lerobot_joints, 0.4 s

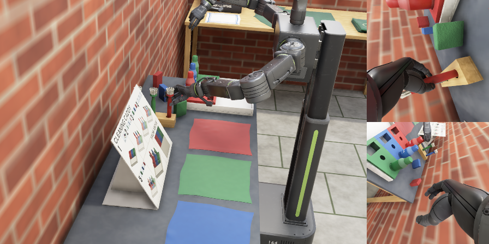R joints 91 76 -79 95 109 -62 -63, 545 -364 272, 40 -13 -91, 32 95 0, 50, tips 12 8 104, 20 70 106, 6 71 105, -8 34 55, -18 32 50. L joints 81 67 -108 119 -2 -38 28, 558 249 115, 72 36 -59, -49 87 -7, 15, tips 14 -33 105, 19 -60 107, 3 -59 107, -10 -73 102, -23 -75 92. Torso joints 758. Base. Camera 292 1920 996, 11 -86 -50, -99 -15 4
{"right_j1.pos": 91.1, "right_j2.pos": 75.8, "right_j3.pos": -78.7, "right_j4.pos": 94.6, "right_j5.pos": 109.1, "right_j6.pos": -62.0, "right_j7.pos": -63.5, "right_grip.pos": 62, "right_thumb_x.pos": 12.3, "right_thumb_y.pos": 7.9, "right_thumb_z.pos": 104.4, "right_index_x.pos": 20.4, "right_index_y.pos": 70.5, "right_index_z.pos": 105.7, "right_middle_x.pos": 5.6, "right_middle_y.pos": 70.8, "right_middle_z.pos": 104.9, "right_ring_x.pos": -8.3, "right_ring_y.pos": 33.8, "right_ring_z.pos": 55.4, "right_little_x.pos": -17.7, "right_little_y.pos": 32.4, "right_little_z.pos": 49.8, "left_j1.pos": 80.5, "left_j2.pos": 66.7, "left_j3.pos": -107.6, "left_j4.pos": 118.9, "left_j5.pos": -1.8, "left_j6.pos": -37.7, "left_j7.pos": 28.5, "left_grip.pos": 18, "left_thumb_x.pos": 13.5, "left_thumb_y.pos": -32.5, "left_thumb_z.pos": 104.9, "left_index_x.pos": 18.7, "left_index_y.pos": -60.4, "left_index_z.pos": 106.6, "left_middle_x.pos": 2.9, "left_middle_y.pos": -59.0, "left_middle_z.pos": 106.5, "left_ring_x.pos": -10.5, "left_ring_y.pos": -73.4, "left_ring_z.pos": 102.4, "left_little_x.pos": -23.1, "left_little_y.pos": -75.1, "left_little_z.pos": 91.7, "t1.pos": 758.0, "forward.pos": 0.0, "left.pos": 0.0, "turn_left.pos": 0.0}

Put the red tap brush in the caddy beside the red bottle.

{"right_j1.pos": 91.2, "right_j2.pos": 75.8, "right_j3.pos": -78.6, "right_j4.pos": 94.6, "right_j5.pos": 109.1, "right_j6.pos": -62.0, "right_j7.pos": -63.4, "right_grip.pos": 63, "right_thumb_x.pos": 12.4, "right_thumb_y.pos": 7.3, "right_thumb_z.pos": 104.4, "right_index_x.pos": 20.4, "right_index_y.pos": 70.6, "right_index_z.pos": 105.7, "right_middle_x.pos": 5.6, "right_middle_y.pos": 71.3, "right_middle_z.pos": 105.6, "right_ring_x.pos": -8.3, "right_ring_y.pos": 33.7, "right_ring_z.pos": 55.5, "right_little_x.pos": -17.4, "right_little_y.pos": 32.5, "right_little_z.pos": 49.8, "left_j1.pos": 88.6, "left_j2.pos": 68.4, "left_j3.pos": -110.2, "left_j4.pos": 121.8, "left_j5.pos": 6.4, "left_j6.pos": -38.0, "left_j7.pos": 24.0, "left_grip.pos": 1, "left_thumb_x.pos": 9.5, "left_thumb_y.pos": -38.5, "left_thumb_z.pos": 101.9, "left_index_x.pos": 18.3, "left_index_y.pos": -55.6, "left_index_z.pos": 105.8, "left_middle_x.pos": 3.4, "left_middle_y.pos": -53.6, "left_middle_z.pos": 104.9, "left_ring_x.pos": -10.5, "left_ring_y.pos": -73.6, "left_ring_z.pos": 102.4, "left_little_x.pos": -23.1, "left_little_y.pos": -75.2, "left_little_z.pos": 91.4, "t1.pos": 757.1, "forward.pos": 0.1, "left.pos": -0.1, "turn_left.pos": 0.0}
